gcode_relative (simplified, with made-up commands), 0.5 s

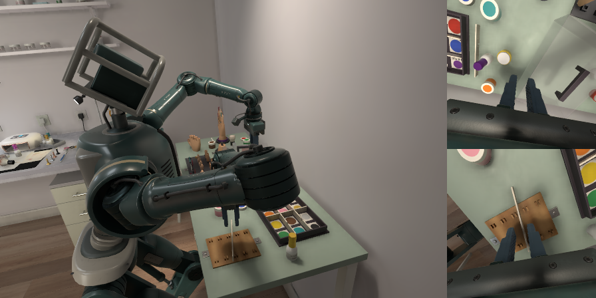R 292 -124 78, 0 0 -100, 96 -28 1, 22. L 496 195 160, 0 0 -100, -1 100 0, 18. Base. Camera 145 -714 596, 21 89 -41, 96 -26 -7

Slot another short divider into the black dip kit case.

T1 G91 G1 X-1.0 Y2.3 Z-8.7 A0.1 B0.0 C0.3 S13.8
T2 G91 G1 X0.1 Y1.3 Z0.6
